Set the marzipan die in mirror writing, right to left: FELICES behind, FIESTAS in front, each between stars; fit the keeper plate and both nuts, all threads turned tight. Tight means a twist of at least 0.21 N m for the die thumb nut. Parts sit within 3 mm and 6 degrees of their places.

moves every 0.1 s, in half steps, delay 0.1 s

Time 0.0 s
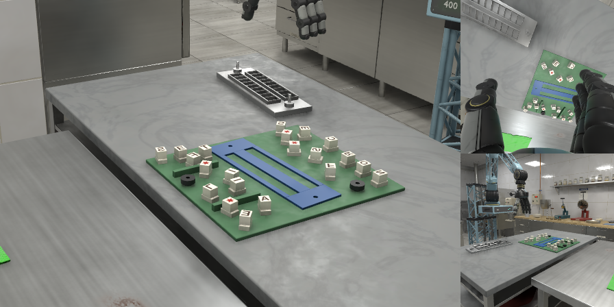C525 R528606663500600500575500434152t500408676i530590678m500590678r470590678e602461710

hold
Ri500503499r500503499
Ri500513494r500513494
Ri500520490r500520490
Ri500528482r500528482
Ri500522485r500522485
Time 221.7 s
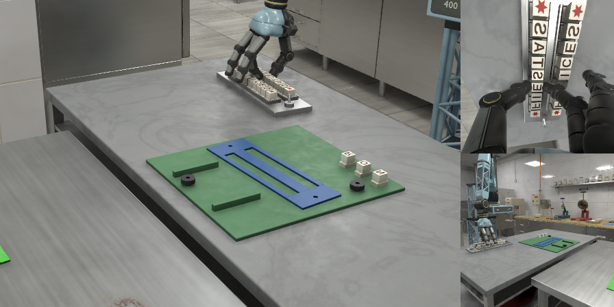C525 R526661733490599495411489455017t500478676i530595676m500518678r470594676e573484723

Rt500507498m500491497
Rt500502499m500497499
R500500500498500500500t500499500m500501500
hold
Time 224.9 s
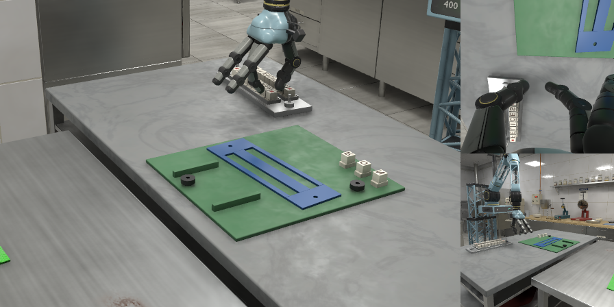C525 R525647664497600498414496449030t500472676i530625657m500526678r470624657e592481665

R501500374503494497500
R501502374501496496500
R500500376500496498500e526534430
R499500374500496498500
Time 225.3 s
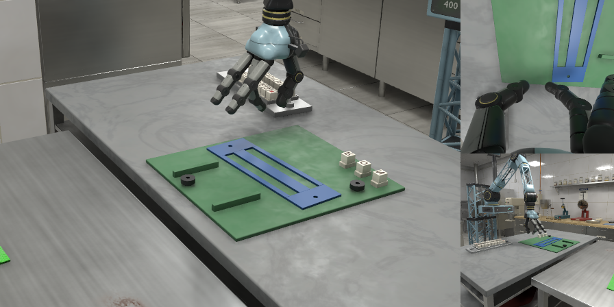C525 R525647637500600500416500445030t500472676i530625657m500526678r470624657e597488649

R501502374500496498500
R500506386500496498500
R500510401
R501524430500498500500
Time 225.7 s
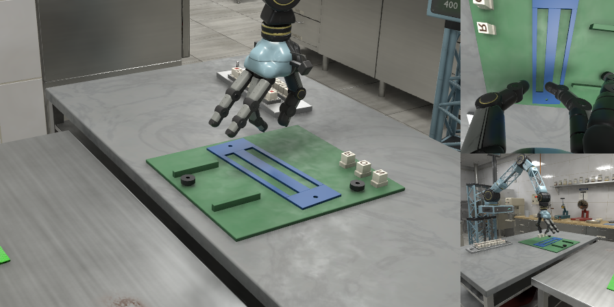C525 R524647611501600501418502443030t500472676i530625657m500526678r470624657e601497637

R502536461
R500532485
R499518498
R500506502
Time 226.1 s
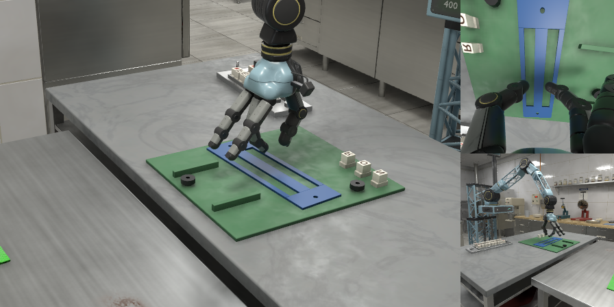C525 R524653603501600502418502443030t500472676i530625657m500526678r470625657e600503633

hold
hold
R496512499t500503500m500497500
R494524499t500505500m500495500
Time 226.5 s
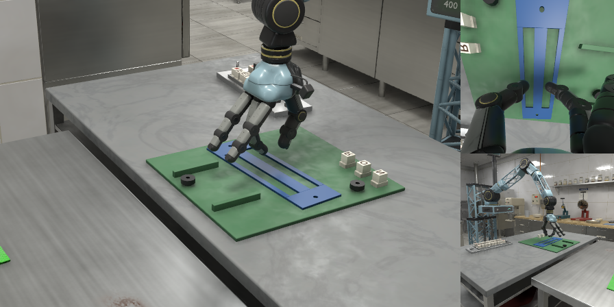C525 R524654604501600501418502443030t500472676i530625657m500526678r470625657e599503633

R494536500500498500500t500505500m500495500
R494536499500496502500t500504499m500495498r500499501
R496530499t500510496i500497503m500485494r500494505
R500522500t500502499i500499500m500497499r500501500
